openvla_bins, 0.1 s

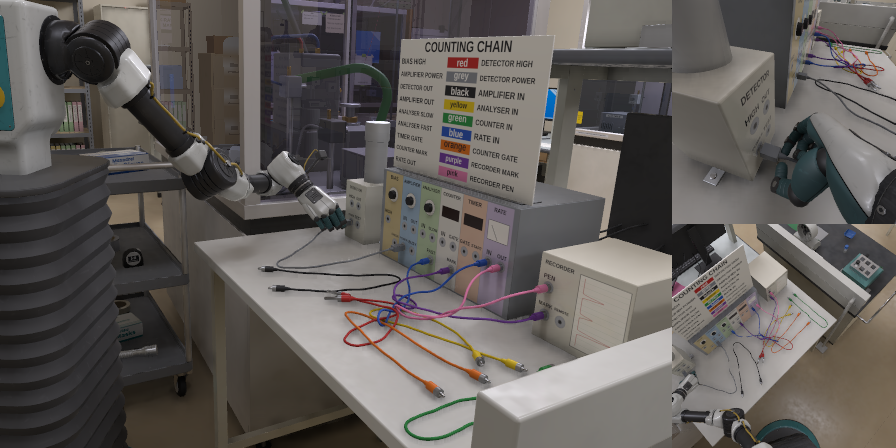R 11 12 1554, 44 75 49, 49 25 -83, 4, tips 17 30 106, 19 55 108, 7 43 74, -10 40 66, -21 39 60. Base. Camera 1266, 3 -96 -27

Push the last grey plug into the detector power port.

128 128 128 128 128 128 0 129 135 125 130 123 125 128 128 127 128 128 127 128 128 128 128 128 128
